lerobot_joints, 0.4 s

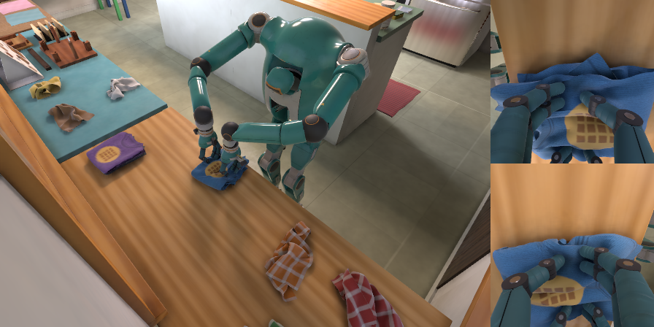R joints 69 32 -64 79 -109 84 53, 494 -73 814, 0 6 -100, -100 -8 0, 20, tips 0 -19 145, 12 18 147, -12 18 147. L joints 80 31 -81 80 -99 73 64, 481 42 808, 1 -5 -100, 100 -2 1, 20, tips 0 19 146, 12 -18 146, -12 -18 147. Torso joints 486. Base. Camera 1003 665 1761, -47 -48 -74, -71 70 0
{"right_j1.pos": 69.3, "right_j2.pos": 32.0, "right_j3.pos": -64.1, "right_j4.pos": 79.1, "right_j5.pos": -108.9, "right_j6.pos": 83.8, "right_j7.pos": 52.8, "right_grip.pos": 16, "right_thumb_x.pos": 0.0, "right_thumb_y.pos": -19.0, "right_thumb_z.pos": 145.5, "right_index_x.pos": 11.5, "right_index_y.pos": 18.0, "right_index_z.pos": 146.7, "right_middle_x.pos": -11.5, "right_middle_y.pos": 17.8, "right_middle_z.pos": 146.6, "left_j1.pos": 79.7, "left_j2.pos": 31.4, "left_j3.pos": -81.3, "left_j4.pos": 79.7, "left_j5.pos": -99.2, "left_j6.pos": 73.0, "left_j7.pos": 63.9, "left_grip.pos": 16, "left_thumb_x.pos": 0.0, "left_thumb_y.pos": 19.3, "left_thumb_z.pos": 145.6, "left_index_x.pos": 11.5, "left_index_y.pos": -17.9, "left_index_z.pos": 146.3, "left_middle_x.pos": -11.5, "left_middle_y.pos": -17.6, "left_middle_z.pos": 146.8, "t1.pos": 486.2, "forward.pos": 0.0, "left.pos": 0.0, "turn_left.pos": 0.0}

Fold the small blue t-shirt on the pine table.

{"right_j1.pos": 68.2, "right_j2.pos": 33.4, "right_j3.pos": -64.4, "right_j4.pos": 84.2, "right_j5.pos": -109.5, "right_j6.pos": 84.4, "right_j7.pos": 56.2, "right_grip.pos": 16, "right_thumb_x.pos": 0.0, "right_thumb_y.pos": -18.7, "right_thumb_z.pos": 145.3, "right_index_x.pos": 11.5, "right_index_y.pos": 18.0, "right_index_z.pos": 146.7, "right_middle_x.pos": -11.5, "right_middle_y.pos": 17.9, "right_middle_z.pos": 146.7, "left_j1.pos": 79.3, "left_j2.pos": 32.6, "left_j3.pos": -81.7, "left_j4.pos": 83.8, "left_j5.pos": -100.1, "left_j6.pos": 73.0, "left_j7.pos": 66.8, "left_grip.pos": 17, "left_thumb_x.pos": 0.0, "left_thumb_y.pos": 19.0, "left_thumb_z.pos": 145.6, "left_index_x.pos": 11.5, "left_index_y.pos": -19.6, "left_index_z.pos": 147.5, "left_middle_x.pos": -11.5, "left_middle_y.pos": -17.8, "left_middle_z.pos": 146.4, "t1.pos": 486.1, "forward.pos": 0.2, "left.pos": 0.0, "turn_left.pos": 0.0}
